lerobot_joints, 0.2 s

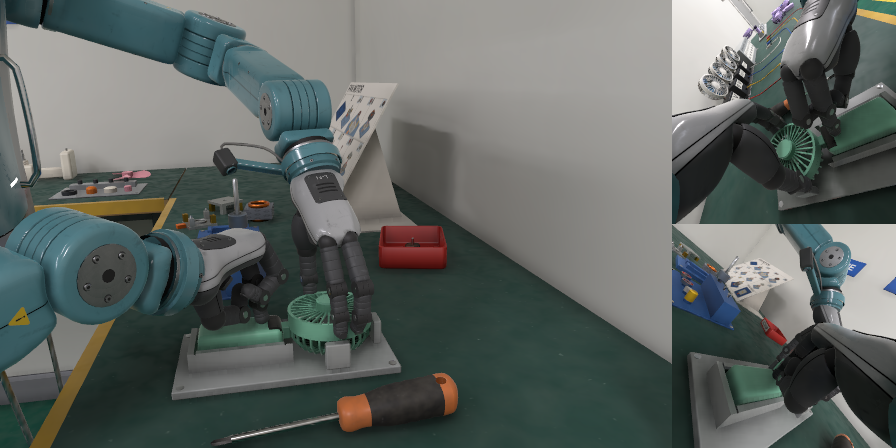R joints 1 28 -35 123 23 -33 -3, 382 -34 50, 34 37 -86, 60 62 51, 0, tips 21 44 80, 17 46 124, 6 44 74. L joints 80 22 -100 93 73 -37 0, 450 -30 51, 1 -2 -100, -27 96 -2, 78, tips 16 -2 125, 24 -95 126, 6 -95 125. Torso joints 316. Base. Camera 374 -543 278, 16 95 -26, 98 -17 -3
{"right_j1.pos": 0.9, "right_j2.pos": 28.4, "right_j3.pos": -35.4, "right_j4.pos": 123.3, "right_j5.pos": 22.9, "right_j6.pos": -33.1, "right_j7.pos": -3.1, "right_grip.pos": 0, "right_thumb_x.pos": 21.2, "right_thumb_y.pos": 44.4, "right_thumb_z.pos": 80.4, "right_index_x.pos": 17.4, "right_index_y.pos": 46.4, "right_index_z.pos": 123.9, "right_middle_x.pos": 6.1, "right_middle_y.pos": 43.6, "right_middle_z.pos": 74.3, "left_j1.pos": 79.6, "left_j2.pos": 22.0, "left_j3.pos": -100.0, "left_j4.pos": 92.6, "left_j5.pos": 72.9, "left_j6.pos": -36.8, "left_j7.pos": -0.1, "left_grip.pos": 81, "left_thumb_x.pos": 15.7, "left_thumb_y.pos": -2.0, "left_thumb_z.pos": 124.8, "left_index_x.pos": 24.0, "left_index_y.pos": -94.5, "left_index_z.pos": 125.8, "left_middle_x.pos": 6.4, "left_middle_y.pos": -95.2, "left_middle_z.pos": 124.6, "t1.pos": 316.3, "forward.pos": 0.0, "left.pos": 0.0, "turn_left.pos": 0.0}

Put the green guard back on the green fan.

{"right_j1.pos": 1.1, "right_j2.pos": 28.2, "right_j3.pos": -36.0, "right_j4.pos": 120.7, "right_j5.pos": 22.6, "right_j6.pos": -33.2, "right_j7.pos": -3.7, "right_grip.pos": 0, "right_thumb_x.pos": 21.1, "right_thumb_y.pos": 43.7, "right_thumb_z.pos": 80.4, "right_index_x.pos": 20.4, "right_index_y.pos": 33.4, "right_index_z.pos": 117.9, "right_middle_x.pos": 6.4, "right_middle_y.pos": 43.4, "right_middle_z.pos": 74.6, "left_j1.pos": 80.1, "left_j2.pos": 21.7, "left_j3.pos": -100.0, "left_j4.pos": 92.3, "left_j5.pos": 73.5, "left_j6.pos": -37.7, "left_j7.pos": -0.1, "left_grip.pos": 82, "left_thumb_x.pos": 15.7, "left_thumb_y.pos": -0.4, "left_thumb_z.pos": 124.8, "left_index_x.pos": 24.0, "left_index_y.pos": -95.8, "left_index_z.pos": 125.9, "left_middle_x.pos": 6.4, "left_middle_y.pos": -96.3, "left_middle_z.pos": 124.6, "t1.pos": 315.7, "forward.pos": -0.1, "left.pos": 0.1, "turn_left.pos": 0.0}
